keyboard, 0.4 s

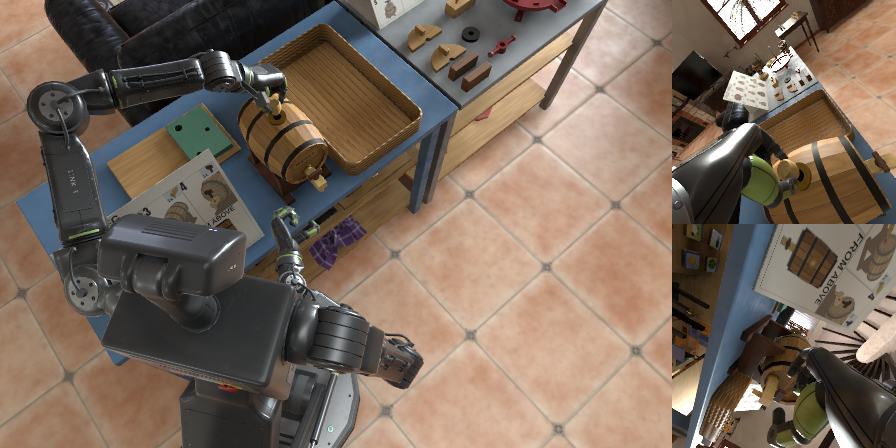R -131 1145 543, 57 20 80, -82 2 57, 30, tips 16 16 107, 16 78 108, 6 43 74, -10 40 66, -21 39 59. L -189 975 751, 1 100 -1, -66 0 -75, 13, tips 15 -27 124, 15 -66 125, 7 -45 63, -10 -43 56, -22 -42 51. Base. Camera 2035, -4 91 41, 100 4 0

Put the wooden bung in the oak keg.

L> f11 w2 i1 x13
